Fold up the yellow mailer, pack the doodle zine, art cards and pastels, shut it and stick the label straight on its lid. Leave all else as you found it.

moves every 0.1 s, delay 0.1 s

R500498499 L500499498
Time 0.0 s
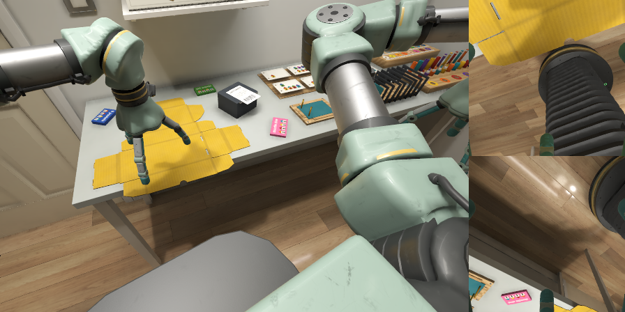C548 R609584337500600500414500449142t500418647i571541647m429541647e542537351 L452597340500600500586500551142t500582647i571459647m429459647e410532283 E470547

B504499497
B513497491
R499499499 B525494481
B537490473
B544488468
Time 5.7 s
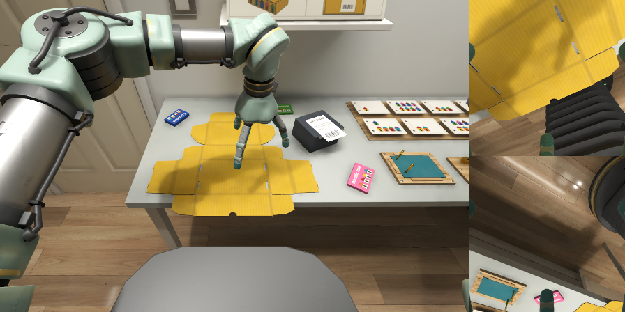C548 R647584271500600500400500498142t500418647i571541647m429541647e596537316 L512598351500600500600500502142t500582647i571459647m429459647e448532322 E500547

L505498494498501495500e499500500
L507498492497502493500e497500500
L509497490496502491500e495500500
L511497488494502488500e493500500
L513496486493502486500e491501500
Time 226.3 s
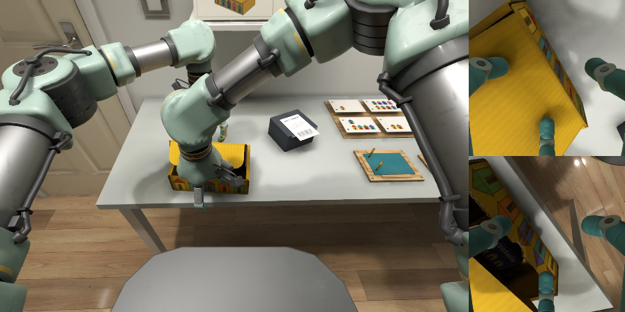C548 R483612325500599512412506453078t500453647i540523646m458523647e540513315 L479605368499600491504509600085t500550647i544475647m456475647e430546322 E500547

Rt500499499
L500498493m500496500
Rm499499500 Li501496500m500495500
Li501495500m500494500
Lm500493501
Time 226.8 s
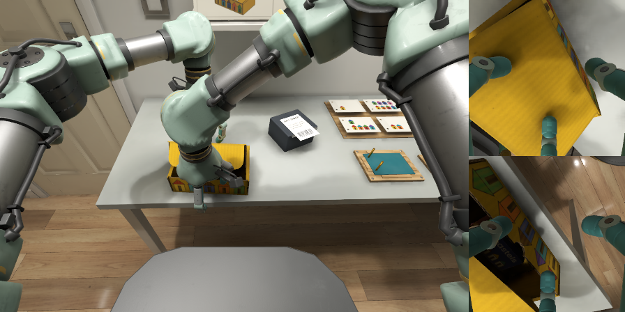C548 R483612325500599512412506453077t500453646i540523646m460524647e540513315 L478601363499599486504514599082t500550647i543478646m457479646e429543321 E500547

Li501494501
Rt500499501m497499500 Lm499492501
L501501500
Rm496498499 L500501506500499500500i501495500m499492500
R500498501t500499500 L500502509m499492500
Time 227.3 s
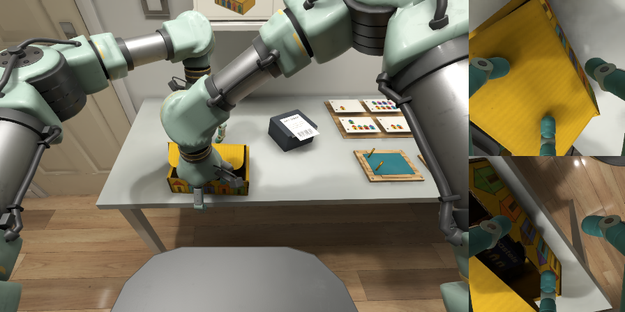C548 R483612325500599512412506453077t500453647i540523646m461524647e540513315 L478601363499599486504514599083t500550647i543475647m457477647e429543321 E500547

R499498501502500500500m496498499 L499505505
R499499502503500500500m496499500 L499507499
R500501506505500500500 L500509494501500500500i501500500
R500502510507500500500 L500510491502500500500m499499500
R501503514508501500500 L500512490503500500500i501500500m499499500
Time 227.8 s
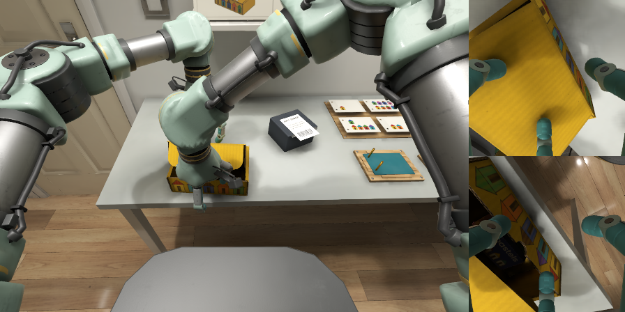C548 R482612326500599514412507452078t500452647i540523646m459523646e539512315 L478602365499599486503514599086t500550647i543472646m457471646e430544322 E500547

R501503515509501500500 L500511491504500500500i501501500m498500500
R501503512509501500500t500501500m496499500 L500509491505500500500
R501503507509500500500 L500509491506500500500i500501500m499502501
R501502502509500499500e491500496 L500511491506500500500i500501501m499502501
R500501498509500499500t500499500 L500513491506500500500e488507497
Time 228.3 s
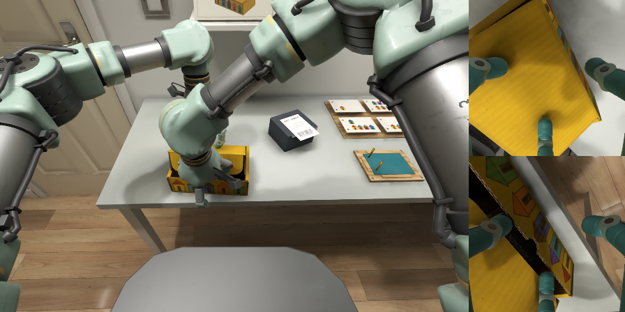C548 R483614330500597524412512454078t500453647i540523646m459524646e537512314 L478604362500599490503510599085t500550647i544475646m457473646e425545321 E500547

R500499496508500499500m498499501e493502498 L500515491506500500500
R500497495508500499500e495502499 L500517491506500500500i499498501m498500502
R500496496507500499500t500498499e497503501 L500520491506500500500m498499502
R500496497506500499500m498498500e497503501 L500521492505500500500i499495502m498498502
Rt500497499 L500521494m498497502
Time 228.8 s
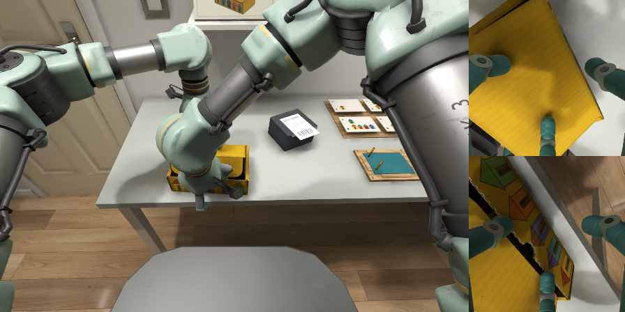C548 R483616329500595532412515455077t500455647i540523646m459525647e535513314 L478604361501600497503503600083t500550647i545479645m457477646e422544320 E500547

Rm497497500 L500521495503500501500m498495502
Rt500495499m497496500 L500520496m498495503
Rt500495500 Li498492503m497494503
hold
Rt500494500m496495500 Li498491503m497493503
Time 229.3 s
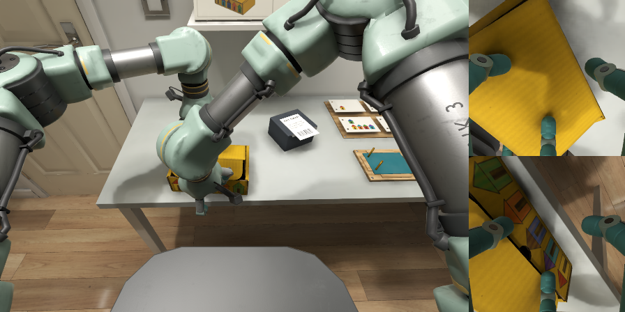C548 R483617328499594533411515456077t500455647i540523646m460525647e535514315 L478605360501600499503501600083t500550647i545479646m457478646e420544320 E500547

R499491504 L500517497i498490503m497492503
R498491503t500494499 L500511499500500501500i497490502
R498491502503500497500t500493499 L500506501499501501500i497489502
R498488503 L500501502498501501500i497489501m496492502
R499485503501500497500 L501499503i498489501
R500484505500500498500t500495500 L501498502498500501500
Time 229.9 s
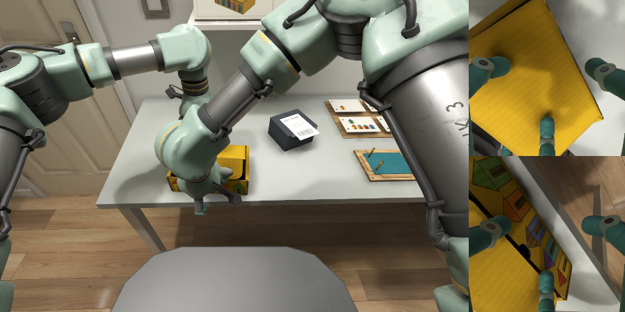C548 R482616328499594533411515456077t500452646i540523646m460522647e534514314 L478604361500600497504503600084t500550647i543476648m456475648e422544320 E500547

R501485507499500498500m495498500 L502500501498500501500i499491500m498494500
R502489509m495499500 L502502500498500501500m498495500
R502493512t500497500m495500500 L502504498498500501500i501493499m499496499
R502495513t500498500 Li501494499m499497500
R501496512m495501500 Li501495499m499498500
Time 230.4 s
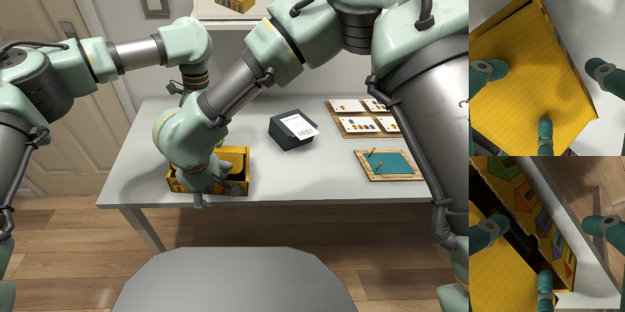C548 R482613329500595531411515456078t500451646i540523646m459521646e536512314 L478602362500600494504506600086t500550647i542472648m455472648e424543320 E500547

R501496509 Lm499499500
Rt500498500m496502500 Li501496500m500499500
Rm496502500 Li501496500m499500500
Rt500498500m496502500 Li502497500m499500500
Rt500498500 Lm500501500
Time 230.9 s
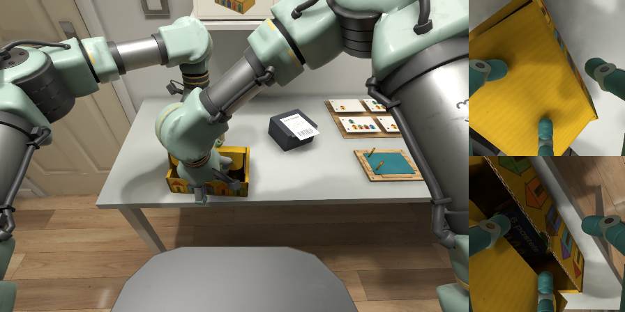C548 R482613332500595531411515456079t500452646i540523646m458523646e537513315 L478602362500600493505507600086t500550647i543473646m456473647e424543320 E500547

Rt500499500m497502500 Li502497500
R501497499501499500500
R501499496502498502500 L500503497i501498501
R501501492502496504500 L500502496m501499500
R501502490502493506500m499500501 L500503495501501500500m501499501
R502502490501493509500 L501503495i501499501
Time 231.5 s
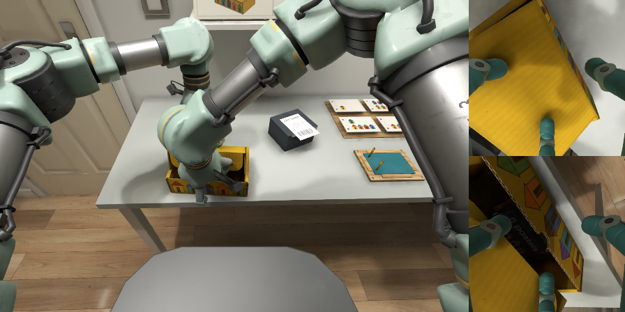C548 R482613332498595533412514455079t500453646i540523646m458524646e538513315 L478603361499600493504507600085t500550647i543473646m456475646e424543320 E500547

R502499493501495514500t500499501 L501503496
R502497495501500516500m502499500 L501503497i501500501
R501496498500504514500
R499497500500508510500
R498498502499510505500t500499500 L500501498i500501500
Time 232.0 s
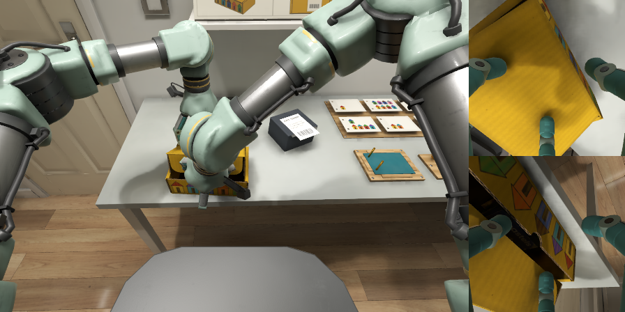C548 R482613330482593533412499453079t500453647i540523646m458524647e547516318 L478604360499600493505507600085t500550647i544473647m457476647e423543320 E500547

R497498501499512501500 Lm499498500
R497498500499513498500 Li499502500
R497497498499512495500 Lm499497500
R498496498498509491500t500501499 L500500499500500500500i499501499m499497499
R499494499498504488500
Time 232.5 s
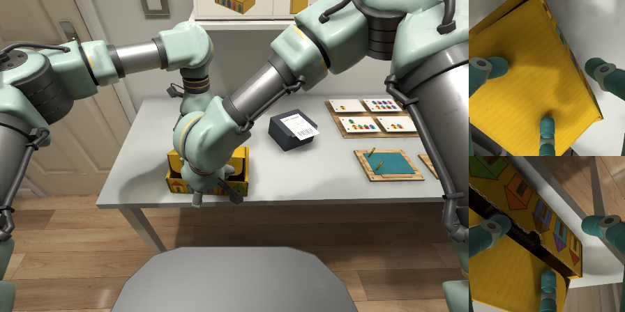C548 R481613330486593534406499466078t500452647i540523646m462525647e545515317 L478604360499600493505507600084t500550647i544475647m457476647e423543320 E500547

R500493500498499484500m496498500
R501493501498495484500
R502495501499492487500m495497499 Lm500497500
R503497501499491493500
R503498501500493497500
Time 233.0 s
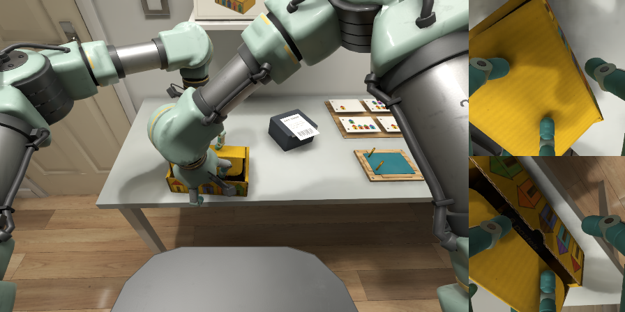C548 R481611330502595533408515463077t500453646i540523646m461524646e535511313 L478604360500600493505507600084t500550647i543475646m456475646e424544320 E500547

Rm495498500 Lm500497501
Li501499501
hold
Rm495499501
Rt500500501
R501500500
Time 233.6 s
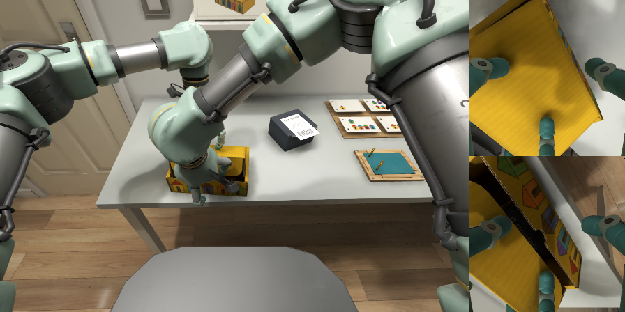C548 R482611330502594533411516458077t500453646i540523646m460523646e536512314 L478604360500600493505507600084t500550647i543475647m457475647e423543320 E500547

R500503499501499500500 L500503498499500500500i501499500
R500505498502499500500 L500505497
R500506496 L500506496
R500505495t500499499 L500507494502500500500
R500504494 L499507493503500500500
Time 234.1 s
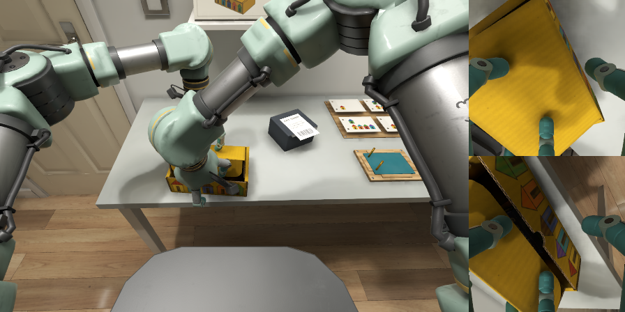C548 R482612330502594534411517458078t500453647i540523646m459523647e535512314 L478605360500600492505508600084t500550647i543475647m457474647e423544320 E500547

R500503494 L499507493504501500500
R500502495 L500508493505501500500
R500501496 L500508493505501500500i501499500m500498500
R501501497 L500508493505500500500
R501501498t500500501 L500507494
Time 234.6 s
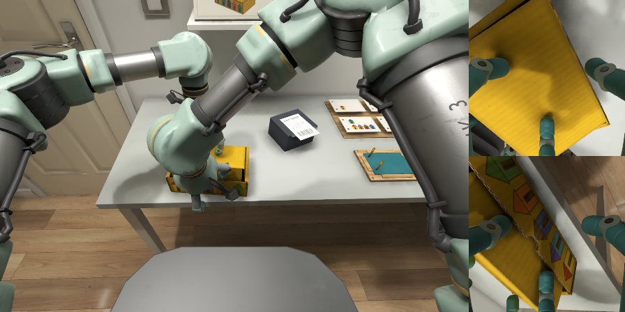C548 R481614328502594534411517458078t500453646i540523646m459523647e533513314 L478608358500600497505503600084t500550647i543475647m456475647e421546320 E500547

L500505496503500500500
Li502498500
Rm496499500
Li502497500
Lm501496501
